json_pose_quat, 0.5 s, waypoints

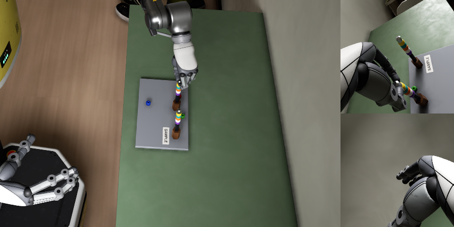R 362 -418 558, 54 84 7, 84 -54 -4, 104, tips 9 -10 133, 25 112 135, 7 113 135, -11 113 131. L 609 162 150, 0 0 -100, -46 89 0, 2, tips 17 -37 122, 19 -62 124, 7 -48 68, -11 -47 60. Base. Camera 586 -930 1444, 0 60 -80, 99 11 9
{"right": {"position": [0.362, -0.418, 0.558], "rotation": [0.362, -0.604, -0.313, -0.637], "gripper": 0.104, "thumb": [0.009, -0.010, 0.133], "index": [0.025, 0.112, 0.135], "middle": [0.007, 0.113, 0.135], "ring": [-0.011, 0.113, 0.131]}, "left": {"position": [0.609, 0.162, 0.150], "rotation": [0.001, -0.237, 0.971, 0.000], "gripper": 0.002, "thumb": [0.017, -0.037, 0.122], "index": [0.019, -0.062, 0.124], "middle": [0.007, -0.048, 0.068], "ring": [-0.011, -0.047, 0.060]}, "base": [0.000, 0.000, 0.000]}

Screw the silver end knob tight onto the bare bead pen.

{"left": {"rotation": [0.001, -0.173, 0.985, 0.001], "gripper": 0.000, "thumb": [0.021, -0.067, 0.107], "index": [0.025, -0.035, 0.105]}}
